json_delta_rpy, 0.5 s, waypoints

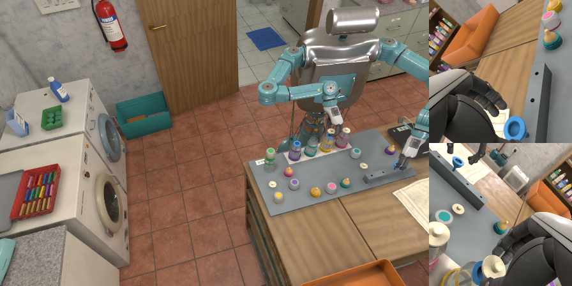R 421 -94 1023, 0 0 -100, 98 22 0, 32, tips 15 22 125, 21 70 126, 4 69 125. L 605 171 977, 0 0 -100, -84 54 0, 47, tips 15 -16 124, 21 -78 126, 4 -78 125. Base. Camera 1315 -613 2063, -64 -5 -76, 3 100 -9

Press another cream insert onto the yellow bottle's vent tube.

{"right": {"position": {"x": 1.1, "y": 0.8, "z": -23.8}, "rotation": {"roll": 0.1, "pitch": 0.1, "yaw": 0.3}, "grip": 0.33, "index": {"index_x": 0.0, "index_y": 0.9, "index_z": 0.0}, "middle": {"middle_x": 0.0, "middle_y": 0.3, "middle_z": -0.1}}, "left": {"position": {"x": -0.8, "y": -0.1, "z": -22.8}, "rotation": {"roll": -0.1, "pitch": 0.3, "yaw": 0.4}, "grip": 0.48, "thumb": {"thumb_x": -0.1, "thumb_y": 0.2, "thumb_z": -0.2}, "index": {"index_x": -0.8, "index_y": 0.0, "index_z": -0.2}, "middle": {"middle_x": 0.8, "middle_y": 0.1, "middle_z": -0.2}}}
